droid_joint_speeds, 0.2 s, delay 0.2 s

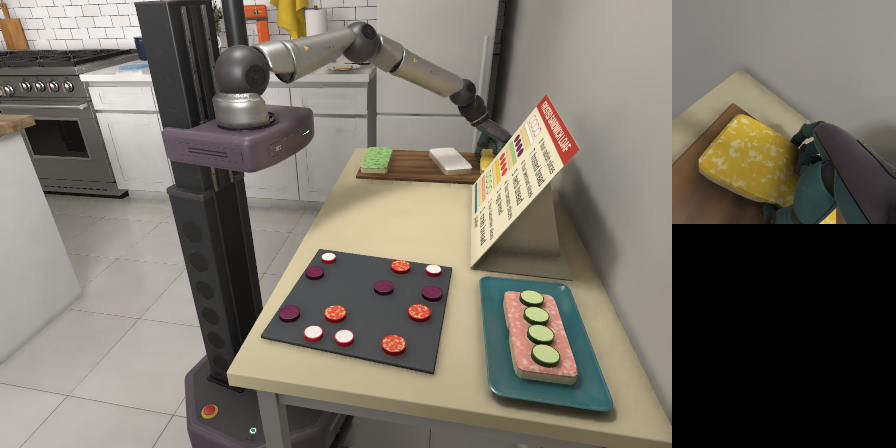R joints -67 85 -36 39 9 35 53, 536 574 27, 0 0 -100, 98 20 0, 43, tips 15 7 120, 15 86 118, 6 43 74, -10 40 66, -22 39 59. Torso joints 768. Base. Camera 683 -800 522, -40 78 -47, 90 44 -4

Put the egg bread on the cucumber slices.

[0.00, 0.00, 0.00, 0.00, 0.00, 0.00, 0.00, 0.58, 0.000, 0.000, 0.000, 0.000, 0.001, -0.006, 0.000, 0.000, -0.006, 0.000, 0.000, -0.005, 0.000, 0.000, 0.000, 0.000, 0.000, 0.000, 0.00]
